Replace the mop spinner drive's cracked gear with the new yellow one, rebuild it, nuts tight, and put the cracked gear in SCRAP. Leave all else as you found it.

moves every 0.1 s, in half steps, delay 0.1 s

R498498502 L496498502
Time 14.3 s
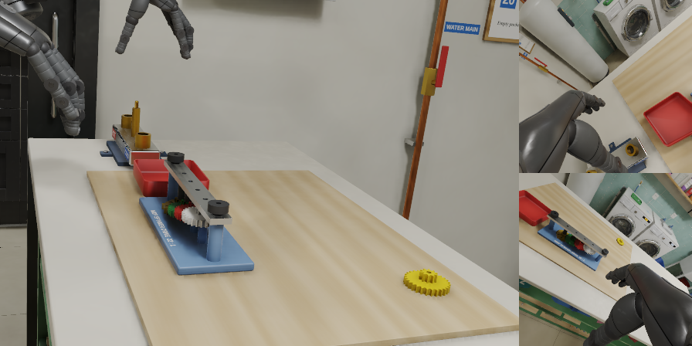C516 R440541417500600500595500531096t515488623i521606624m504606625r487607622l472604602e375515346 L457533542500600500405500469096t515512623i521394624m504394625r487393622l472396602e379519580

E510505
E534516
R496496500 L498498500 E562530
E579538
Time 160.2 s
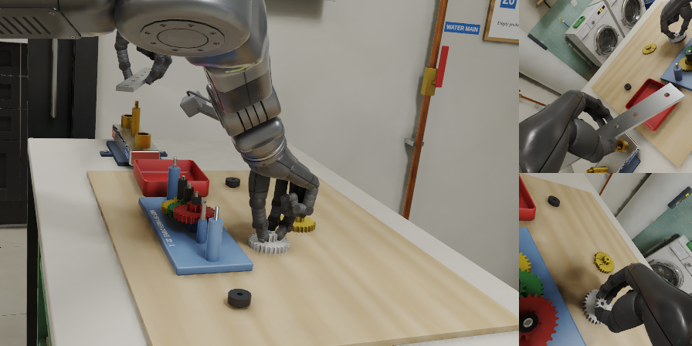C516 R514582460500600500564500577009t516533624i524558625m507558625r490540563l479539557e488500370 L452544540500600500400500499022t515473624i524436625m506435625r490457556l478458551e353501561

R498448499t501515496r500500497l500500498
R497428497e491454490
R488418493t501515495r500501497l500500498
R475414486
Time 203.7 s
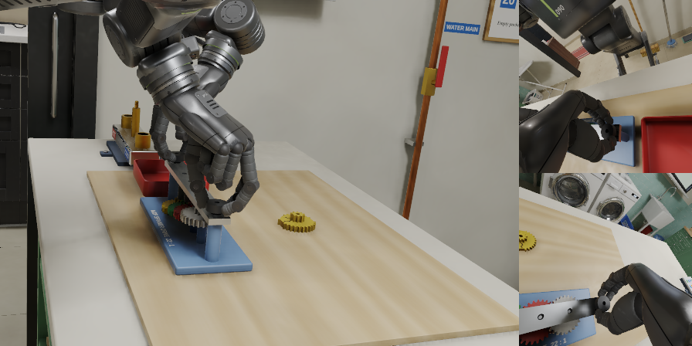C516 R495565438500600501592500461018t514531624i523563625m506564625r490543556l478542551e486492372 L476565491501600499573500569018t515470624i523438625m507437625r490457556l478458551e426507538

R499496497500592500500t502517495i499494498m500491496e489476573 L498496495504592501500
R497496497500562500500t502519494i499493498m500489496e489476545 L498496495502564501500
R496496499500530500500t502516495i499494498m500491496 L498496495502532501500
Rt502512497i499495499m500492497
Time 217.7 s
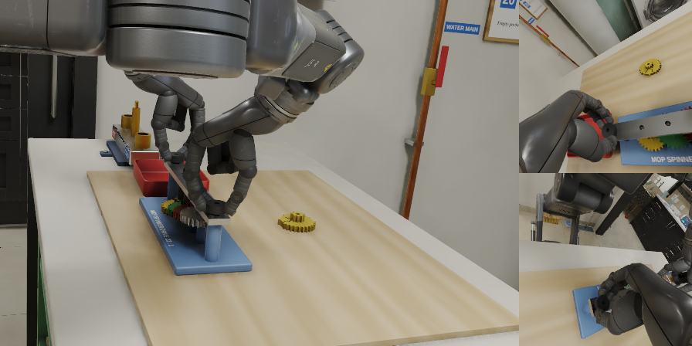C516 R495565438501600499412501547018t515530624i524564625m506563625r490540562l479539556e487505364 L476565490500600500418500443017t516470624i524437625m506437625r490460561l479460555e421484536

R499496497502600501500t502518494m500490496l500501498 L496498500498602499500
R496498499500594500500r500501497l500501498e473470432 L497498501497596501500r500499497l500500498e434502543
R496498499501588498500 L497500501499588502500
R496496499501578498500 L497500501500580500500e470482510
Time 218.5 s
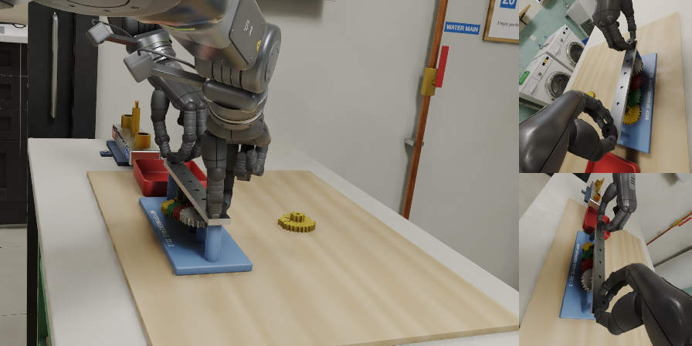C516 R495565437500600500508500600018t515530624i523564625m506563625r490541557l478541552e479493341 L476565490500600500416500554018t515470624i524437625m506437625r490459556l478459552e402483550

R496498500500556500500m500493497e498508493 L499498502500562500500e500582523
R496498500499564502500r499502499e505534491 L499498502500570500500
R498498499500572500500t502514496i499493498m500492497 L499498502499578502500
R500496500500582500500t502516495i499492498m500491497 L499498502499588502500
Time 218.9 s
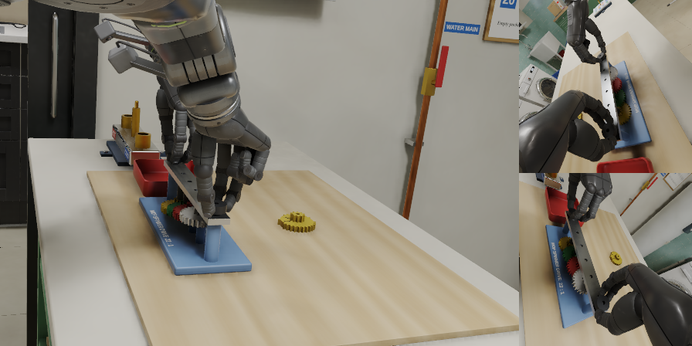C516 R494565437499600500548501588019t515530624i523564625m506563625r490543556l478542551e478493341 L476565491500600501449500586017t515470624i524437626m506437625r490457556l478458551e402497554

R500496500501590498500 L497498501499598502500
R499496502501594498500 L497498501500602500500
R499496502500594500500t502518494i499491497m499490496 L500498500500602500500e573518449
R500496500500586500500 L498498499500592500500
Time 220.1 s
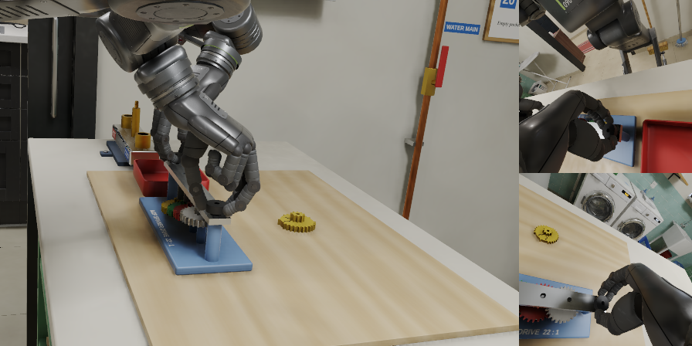C516 R495565438500600500600500498018t515530624i524563624m506562625r490543556l478542551e486495364 L476565491500600500559500581017t516470624i524437626m506438625r490457556l478458551e424508539

R498496499500544500500 L498498499500546500500
R498496499500552500500t502517495i499492498m500492497 L498496499500554500500
R498498499500546500500t502513497i499495499m500494498 L498498499500546500500
R498496499501526498500t503514496i499494498 L497496501500526500500t495481493
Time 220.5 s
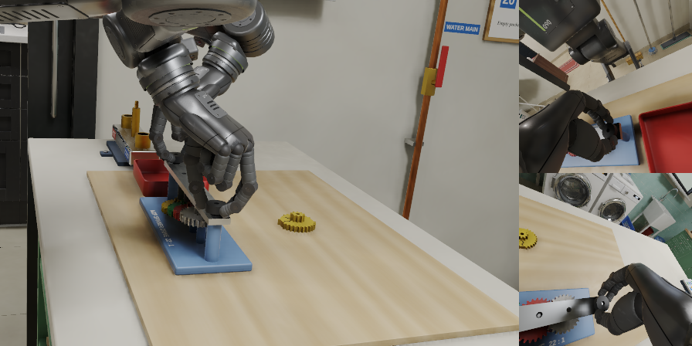C516 R495565438500600500595500468018t514530624i523563625m506563625r490543556l478542551e487496371 L476565491500600500581501559017t517470624i523438626m506438625r490457556l478458551e429508534

Rt504517495i499494498m500492497
Rt505519494i499493498m500491496
Rt505520494i499492498
R498496499500502500500m499490496
R498498499500518500500e500492517
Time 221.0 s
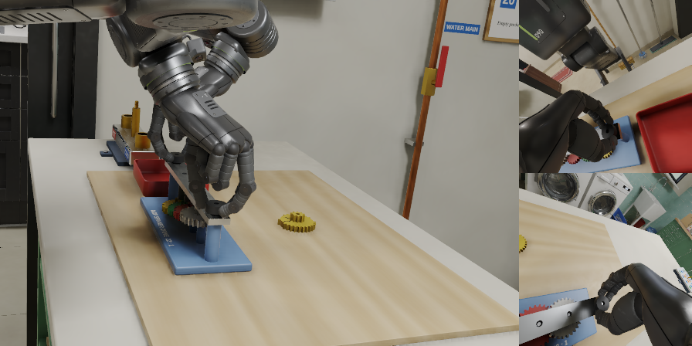C516 R495565438500600500592500462018t513530624i524563625m507563626r490543556l478542551e488497373 L476565491500600499584501554017t516470624i523439625m506438625r490457556l478458551e431508532

R498498499500538500500e497478535 Le501498498
R498496499500550500500e492466548 Lt494480493
R498498499500552500500e492468544
R498496499500536500500t507519493
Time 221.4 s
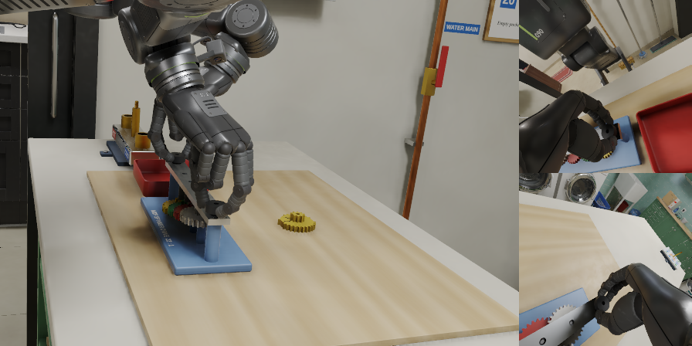C516 R495565438500600500579500439018t513530624i524563625m506563626r490543556l478542551e487493379 L476565491500600499584501554017t516470624i523439625m506438625r490457556l478458551e431508532

R498496499500516500500
L497498497
hold
hold
Rt505512497i499495498m500493497 Lt496488497i500505499m500506498
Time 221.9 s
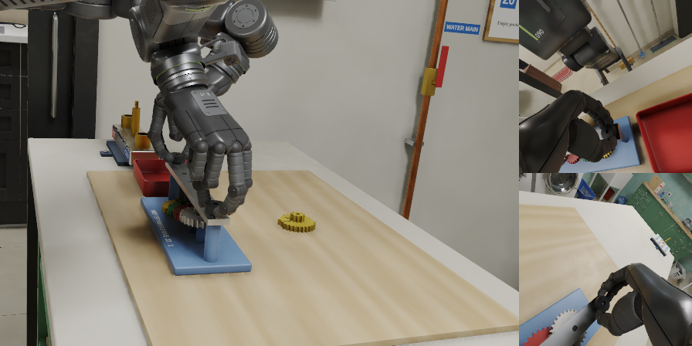C516 R495565438500600500572500430018t513530623i524563625m506564626r490543556l478542551e486491383 L476565491500600499584501554017t515471624i523439625m506437625r490457556l478458551e431508532

Rt501502500i500499500m500499500 Lt499498500i500501500m500501500
Rt500499500i500501500m500501500 Lt500501500i500499500m500499500
Rt500499500i500502500m500501500 Lt500501500i499498500m500498500
Rt500498500i500502500m500502500 Lt499501500i500497500m500498500
R498496499t500498500i500503500m500502500 L498494499t499502500i500497500m500497500
R498482499t501493500i500507500m500509499r500498502l500499502e495480502 L498480499t499507500i500491500m500492500r500502502l500501502
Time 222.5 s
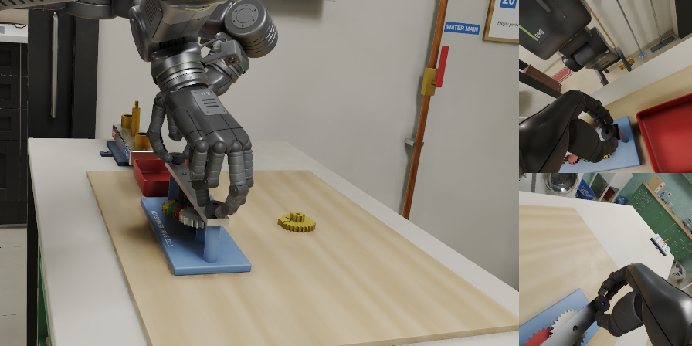C516 R495565438500600500572500430023t512527624i524565625m506566626r490543556l478542551e486491383 L476565491500600499585501553022t516473624i523437625m506435626r490457556l478458551e431508532

R499466497t502488500i500512500m500512499r500499504l500499503e489460500 L503464499501494498500t499510500i500489500m500490500r500501504l500501503
R498442493500498500500t502484500i500516500m500516499r500498507l501498506e485446490 L521458495501468498500t500507500r500502507l501502506
R499428487500494500500t502483500i500518500m500516499l501499504e481440478 L543464493500438500500t500503500l501501504
R503424471500484500500m500511500l500500503e475432454 L559474491500418500500i500498500r500500504l500500503
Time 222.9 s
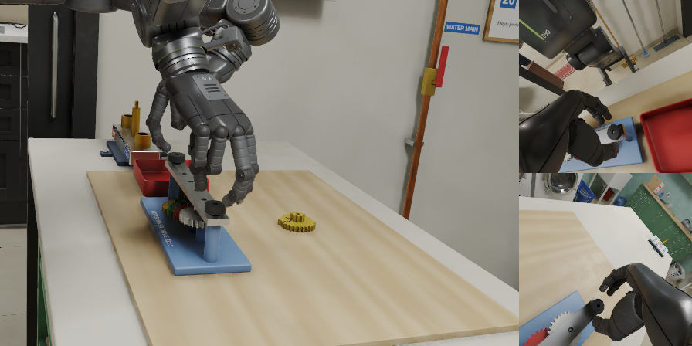C516 R495559437500600500572500430046t514516624i524577625m506578625r490541560l478540554e484484382 L478559490500600500580500560040t515482625i523427625m506426626r490459560l478460554e430505532

R506434451499474502500r500500502l500500502e475446426 L567486487500408500500r500500502l500500502e494494504
R511454427499462502500r500500502e479472391 L569494488500404500500r500500502e492494510
R513472411500456500500r500500502 L569496488501404498500r500500502e488494515
R512488406500454500500r500500502l501500501 L569498488501404498500r500500502l501500501e486488514
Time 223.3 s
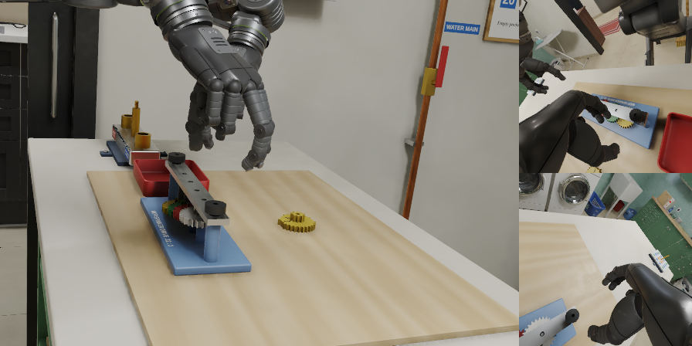C516 R496546428500600500583500444070t515504624i524589625m506589625r490541564l478540558e479474367 L491556488499600500529500596042t515482625i523425625m506425626r490459564l478460558e429504533

R512496413500456500500l501500501e470538365 L569498488501404498500
R510496433501464498500 L569498488501404498500r500501501
R504502455498476499500l500499501 L568504490501404498500l500501501
R502496479498488499500e487510472 L570506490499404497500e508450479
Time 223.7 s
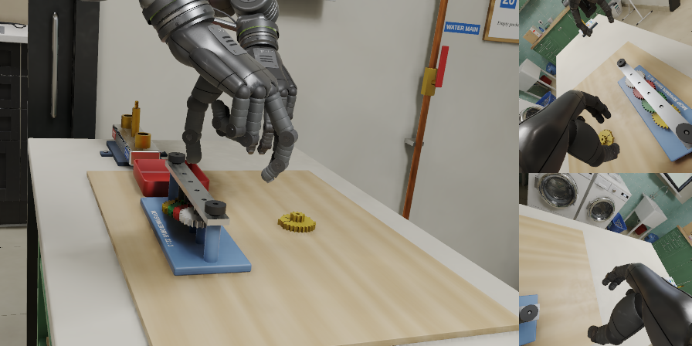C516 R499545411500600501596500472070t515504624i524589625m506589625r490541566l479540559e474479340 L506556486499600501462499592042t515482625i523425625m506425626r490459566l479460559e428501535

L567514492499406497500
L561532491501412498500
L550548491501424498500
L532550495501452496500e529492453
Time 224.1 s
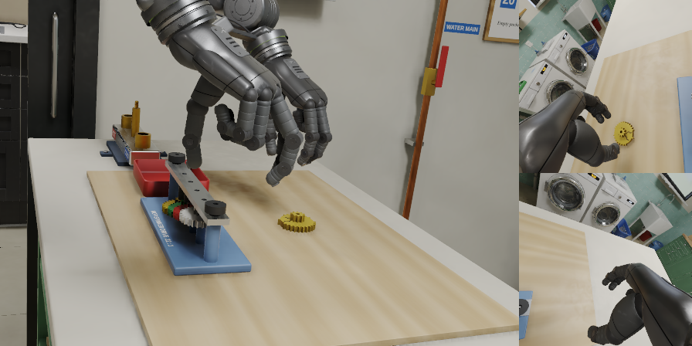C516 R500544408500600500597500477070t515504624i524589625m506589625r490541566l478539560e472481336 L520560484499600499413499549042t515482625i523425625m506425626r490460566l478461560e431491527

L513542499501478496500e518518481
L499528502
hold
hold
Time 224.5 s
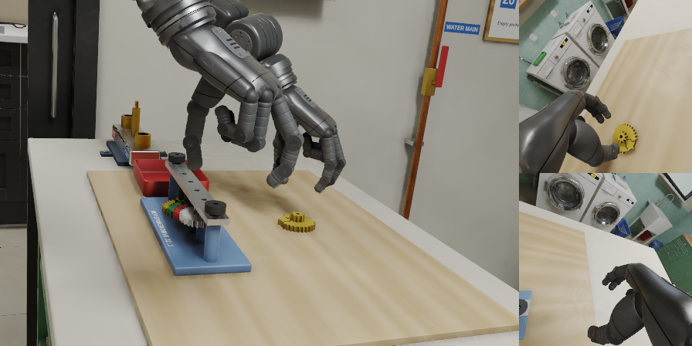C516 R500544408500600500597500477070t515504624i524589625m506589625r490541566l478539560e472481336 L525569483500600499404500528042t515482625i523425625m506425626r490460566l478461560e435491522

hold
L498498499
L499506502t500494500i500505500m501506500
L499522502e504526506
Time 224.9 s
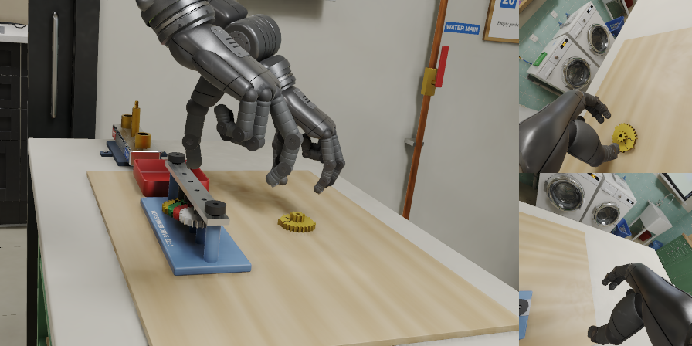C516 R500544408500600500597500477070t515504624i524589625m506589625r490541566l478539560e472481336 L525569483501600500404501528042t515482625i523425625m506425626r490460566l478461560e435491522

L497538503i501505500m500506500e509538504
L497550503t500495500i500505500m500506500e507542503
L497546501500500500500t500496500i500505500m500506500e505544504
L498532499t500495500i500505500m500506500e503536503
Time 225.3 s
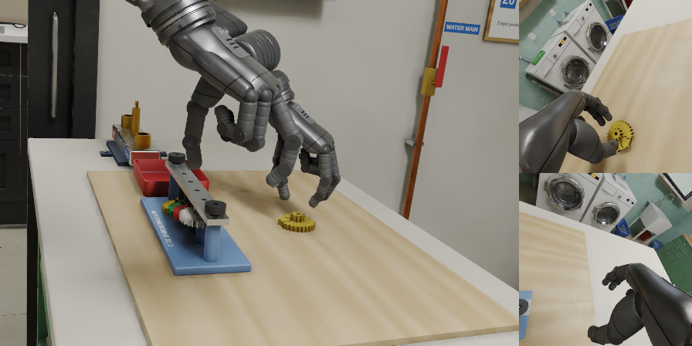C516 R500544408500600500597500477070t515504624i524589625m506589625r490541566l478539560e472481336 L525576483500600500404500528029t515476625i524431625m506432626r490460566l478461560e436497522

L497518501t500495500i500505500m500506500e501522503
Lt500495500i500505500m500506500
L497500501t500495500i500505500m500506500
Lt500495500i500505500m500506500
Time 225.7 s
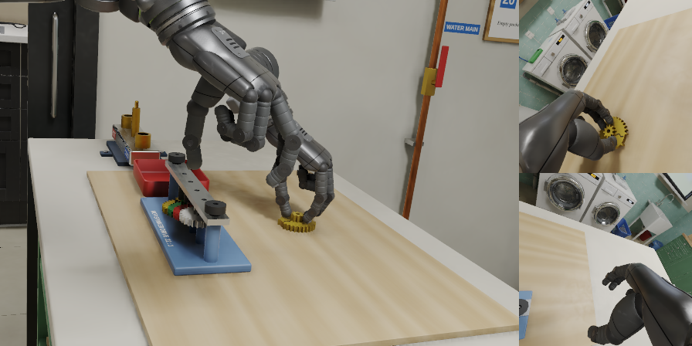C516 R500544408500600500597500477070t515504624i524589625m506589625r490541566l478539560e472481336 L525581483500600500404500528016t515470625i524437626m506440626r490460566l478461560e437502523

Lt500500499i500505500m500501499
Li500506500
Lt500495499i500501500m500504499
Lt501488498i499502499m499507498r500500499l501500499
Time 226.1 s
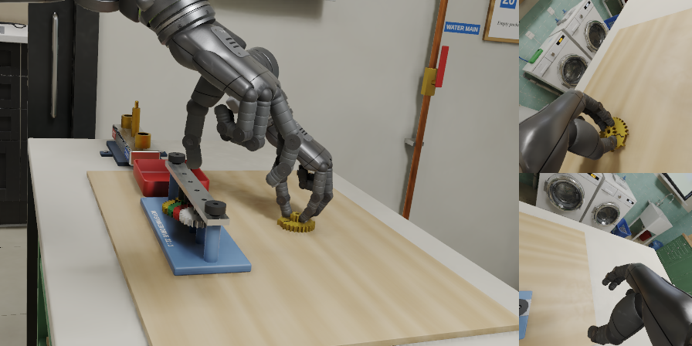C516 R500544408500600500597500477070t515504624i524589625m506589625r490541566l478539560e472481336 L525581483500600500404500528014t515470625i524442626m507441626r490460566l478461560e437502523

Lt501483496i499503498m499508497r500500497l501500497
Lt501485496i499505498
Lr500500497l501499497
L497498503m500508497r500500497l501499497
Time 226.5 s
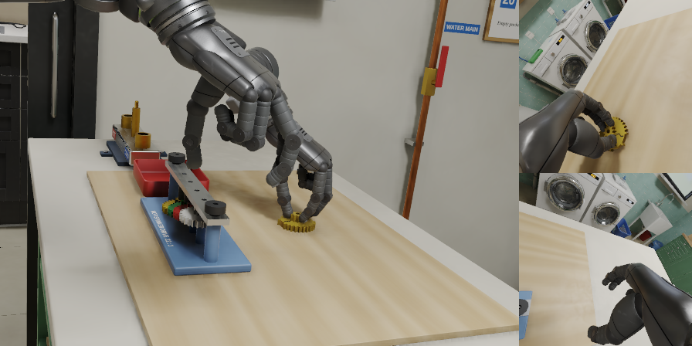C516 R500544408500600500597500477070t515504624i524589625m506589625r490541566l478539560e472481336 L525581483500600500404500528011t516468625i524442626m506442626r490460564l479461557e437502523

hold
L497498503r500500497l500500498
Lr500500497l500500498
hold
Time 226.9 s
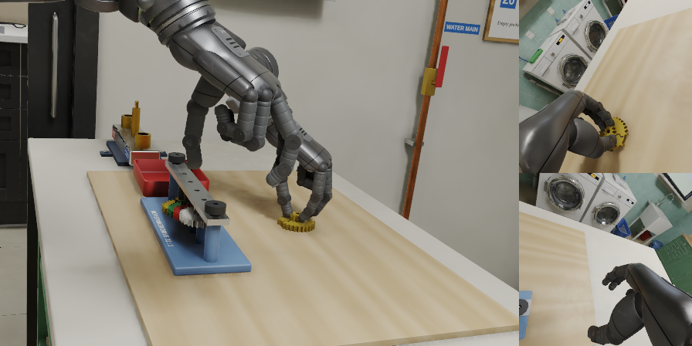C516 R500544408500600500597500477070t515504624i524589625m506589625r490541566l478539560e472481336 L525581483500600500404500528011t516468625i524443625m506442626r490460561l479460554e437502523

Lt500487496r500499497l500499498
L497496501
L497480501
L495460502
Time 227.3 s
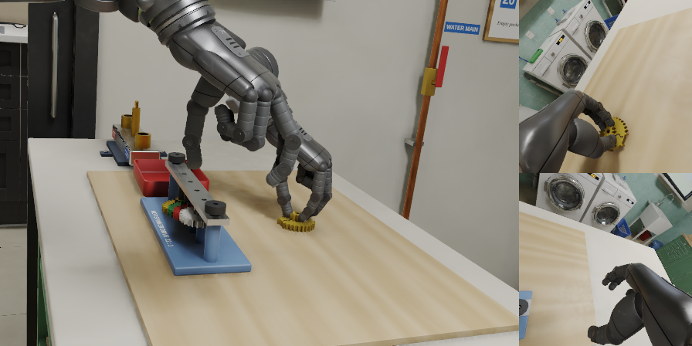C516 R500544408500600500597500477070t515504624i524589625m506589625r490541566l478539560e472481336 L525581484500600500404500528011t516468625i524443625m506442627r490460557l479459552e437502523

L480440512500498500500r500499499l500499499
L461434524500494500500
L436450540500490500500e452440546
L416472551499488502500t500486496i499505498m499509496r499498499e438458562
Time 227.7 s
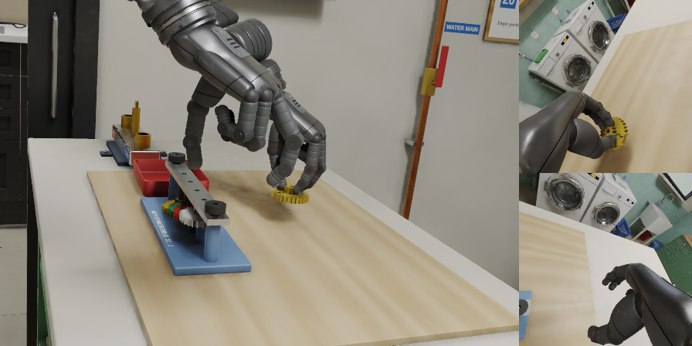C516 R500544408500600500597500477070t515504624i524589625m506589625r490541566l478539560e472481336 L520570487500600500403500526010t516468625i524443625m506442627r490459556l478458551e433495527

L406490556499488502500t500485495i499506497m499510495e428480571
L402496559500488500500t500483495m499511495e421492573
L402498559500488500500i499507498e415506572
L404498560499488502500e413510565
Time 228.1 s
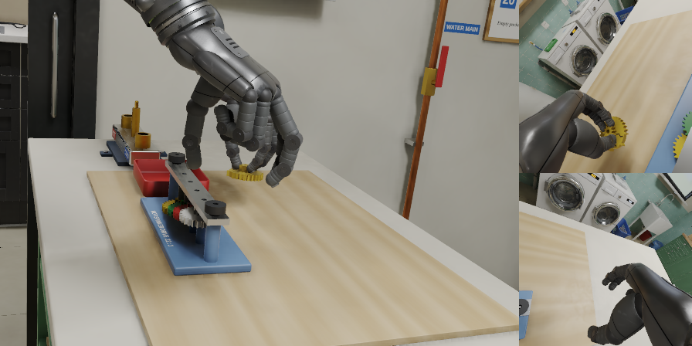C516 R500544408500600500597500477070t515504624i524589625m506589625r490541566l478539560e472481336 L501568498501600500401500517010t515468625i524443625m506442626r490457556l478458551e418489541

L405500558499488502500t501483494m500511495e412512556
L408498555500488500500e409508549
L414502551502490501500t500485495i498505498m500510495e407524546
L425502544501492503500t500484495i498506498m500511495e415532538
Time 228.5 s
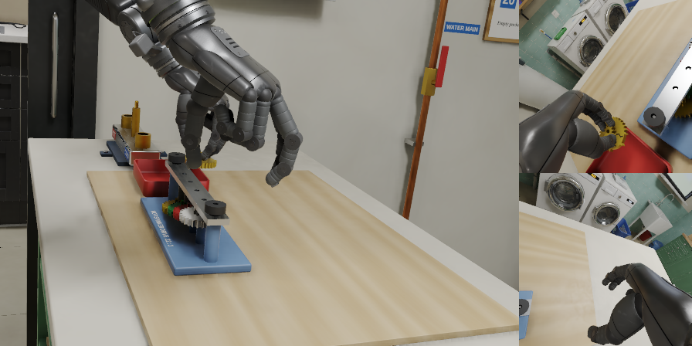C516 R500544408500600500597500477070t515504624i524589625m506589625r490541566l478539560e472481336 L482568510501600500400501508009t515467625i524444625m506442627r490457556l478458551e399491554

L442510534499494502500t500483495e438526523
L462512522500494500500t500488496i499504498m499509496e461518513
L481510510t500487496e480508507
hold
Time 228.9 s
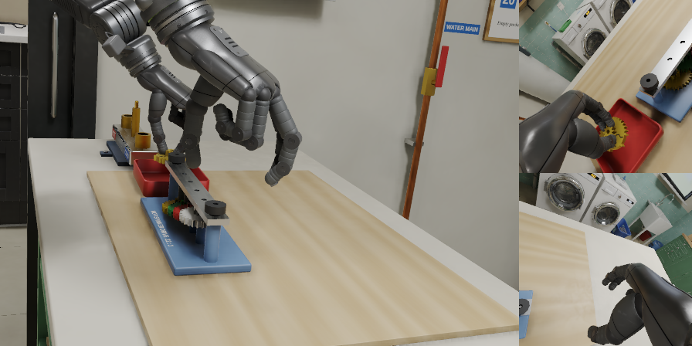C516 R499544408500600500597500477070t515504624i524589625m506589625r490541566l478539560e472481336 L471570517500600500400500503010t515468625i524443625m506442626r490457556l478458551e385497560

hold
hold
hold
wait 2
L499498497
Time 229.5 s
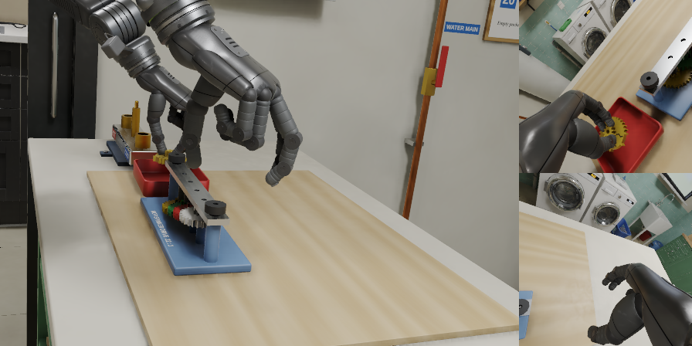C516 R499544408500600500597500477070t515504624i524589625m506589625r490541566l478539560e472480336 L471570517500600500400500503010t515468625i524443625m506442626r490457556l478458551e384497560

hold
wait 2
Re499510497 L501510498e502514501
L501524498
L500536500
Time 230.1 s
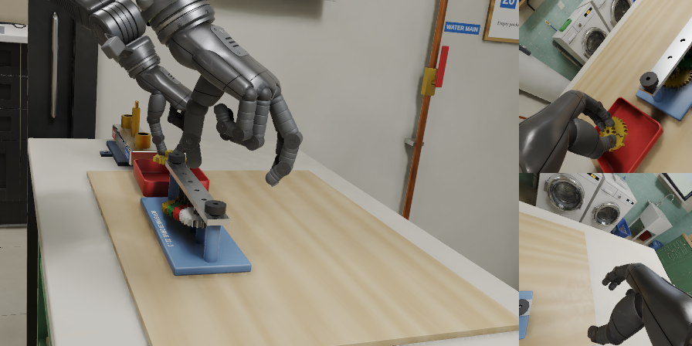C516 R500544408500600500597500477070t515504624i524589625m506589625r490541566l478539560e472481336 L471571517500600500400500503010t515468625i524443625m506442626r490457556l478458551e385498560

L502534501
L500534500
L498522499
L499510497
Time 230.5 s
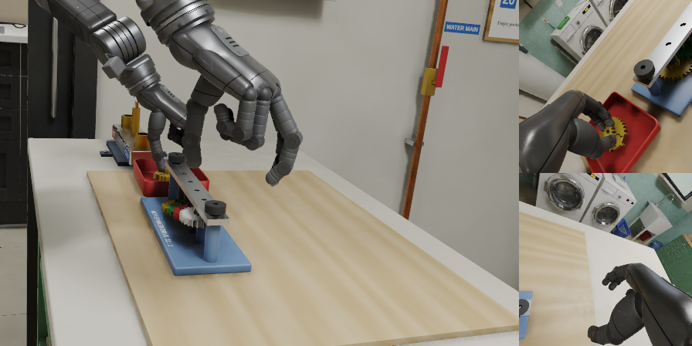C516 R500544408500600500597500477070t515504624i524589625m506589625r490541566l478539560e472482336 L471579517500600500400500503010t515468625i524443625m506442626r490457556l478458551e386502560

hold
hold
L498498499
hold
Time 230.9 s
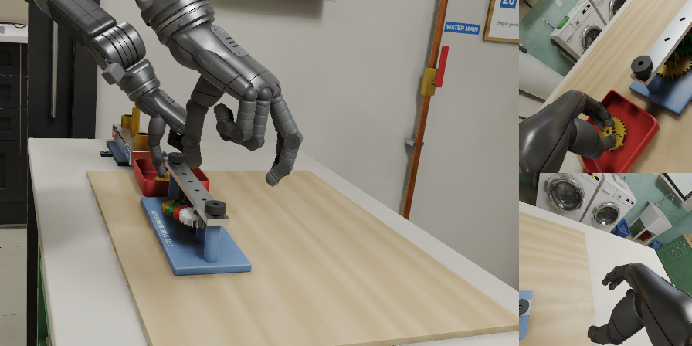C516 R499544408500600500597500477070t515504624i524589625m506589625r490541566l478539560e472482336 L471580517500600500400500503010t515468625i524443625m506442626r490457556l478458551e387503560

Lt500493498i499502499m500505498
Lt501500500i500501500m500501500
Lt500501500i500499500m500499500
Lt500501500i500498500m500498500
Lt500501500i500497500m500497500
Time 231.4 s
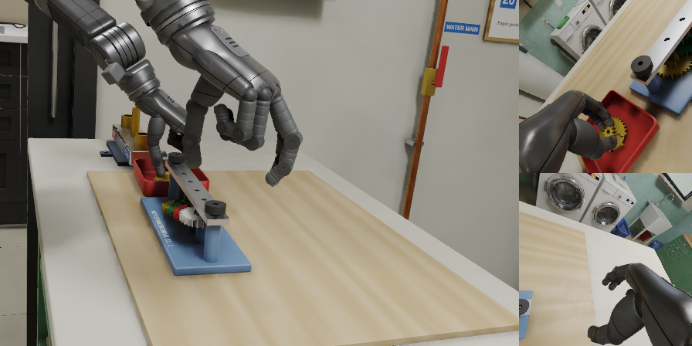C516 R499544408500600500597500477070t515504624i524589625m506589625r490541566l478539560e472482336 L471580517500600500400500503013t515470625i524442625m506441627r490457556l478458551e387503560

Lt500502500i500497500m500497500
L498488499t500507499i500492500m500490499r500501504l500501503
L498472499t500512499i500487500m500486499
L498448499t500515499i500482500m500483499r500502507l501502506
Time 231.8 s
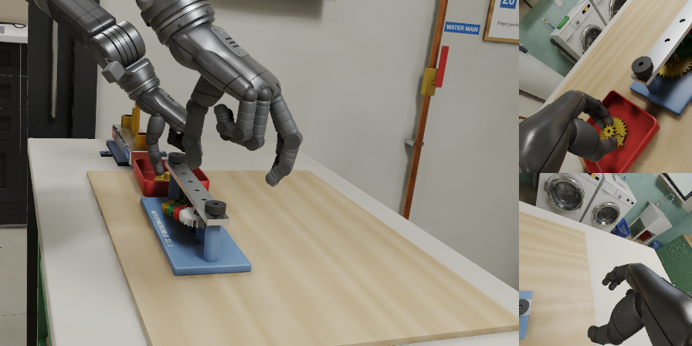C516 R500544408500600500597500477070t515504624i524589625m506589625r490541566l478539560e472482336 L471579517500600500400500503024t515474625i524436625m506434626r490458558l478459552e387502560

L496428499t500517500i500481500m500483499l500501504e484464498
L494412498t500516500i500483500m500485499r500499503l500500503
L488408498t500510500m500490500r500500502l500500502
L479408498r500500502
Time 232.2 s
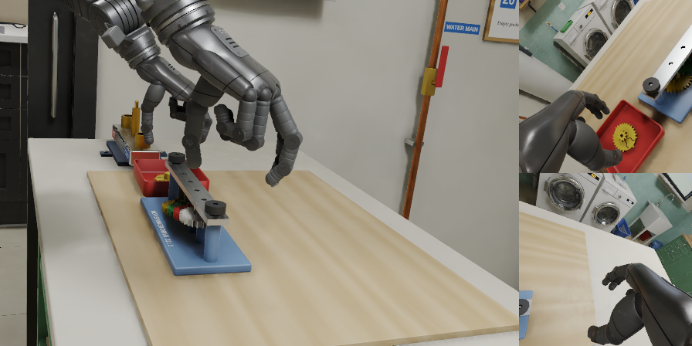C516 R500544408500600500597500477070t515504624i524589625m506589625r490541566l478539560e472482336 L471564517500600500400500503065t515494624i524414625m506414625r490459563l478460557e383496560

L469410497r500501503
L449422493r500500501l501500501e448482502
L426440491r500501501
L411464492
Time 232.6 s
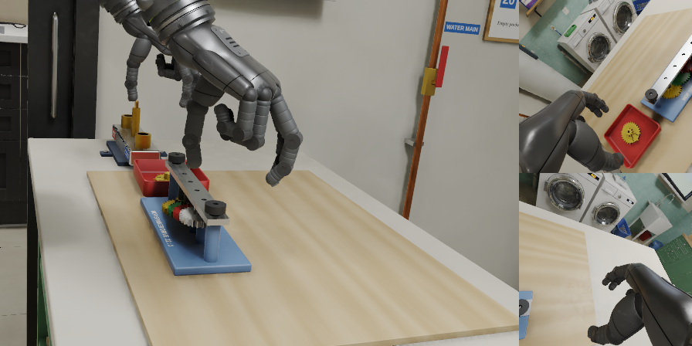C516 R500544408500600500597500477070t515504624i524589625m506589625r490541566l478539560e472482336 L463547516501600500400501503070t515496624i524411625m506411625r490459566l478460559e374492560

L400484492l500501501
L411496492
L432500493
L461500496
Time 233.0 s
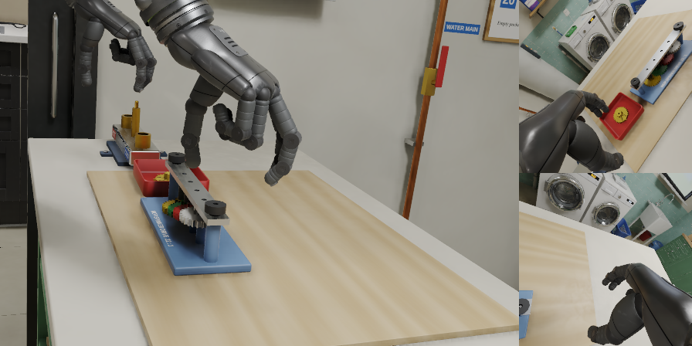C516 R499544408500600500597500477070t515504624i524589625m506589625r490541566l478539560e472482336 L444544514501600500400501503070t515496624i524411625m506411625r490460566l478461560e357499561

L484500496
hold
hold
hold
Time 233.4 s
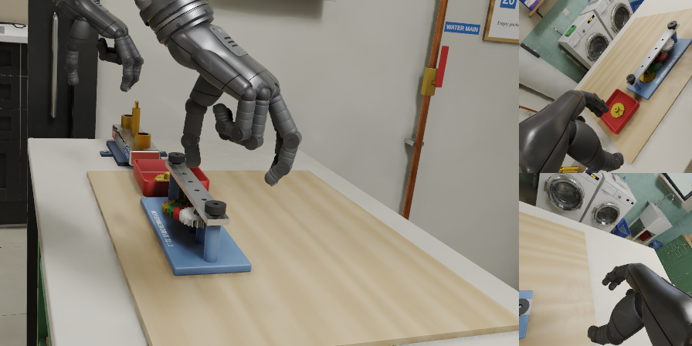C516 R499544408500600500597500477070t515504624i524589625m506589625r490541566l478539560e472482336 L440544514500600500400500503070t515496624i524411625m506411625r490460566l478461560e352502561

hold
hold
hold
hold
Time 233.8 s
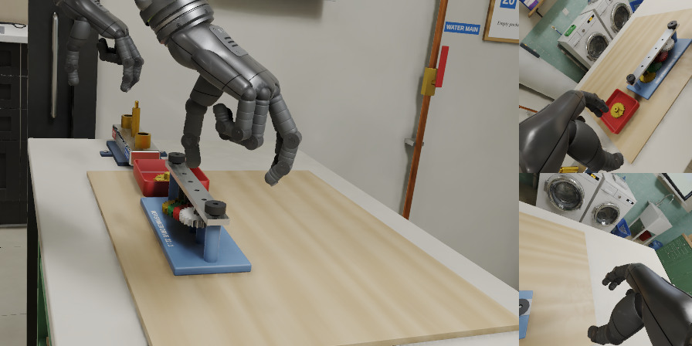C516 R499544408500600500597500477070t515504624i524589625m506589625r490541566l478539560e472482336 L440544514500600500400500503070t515496624i524411625m506411625r490460566l478461560e352502561

hold
hold
hold
hold
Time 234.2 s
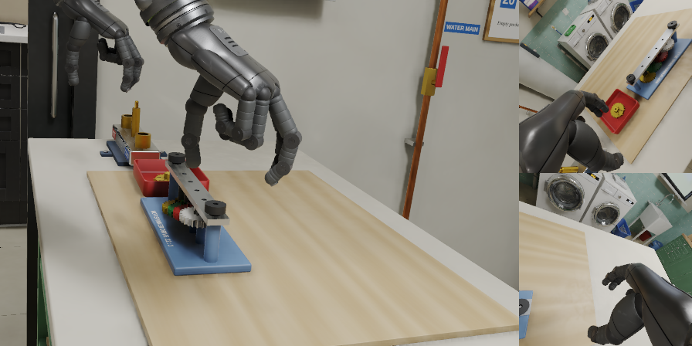C516 R499544408500600500597500477070t515504624i524589625m506589625r490541566l478539560e472482336 L441544514500600500400500503070t515496624i524411625m506411625r490460566l478461560e352502561

done
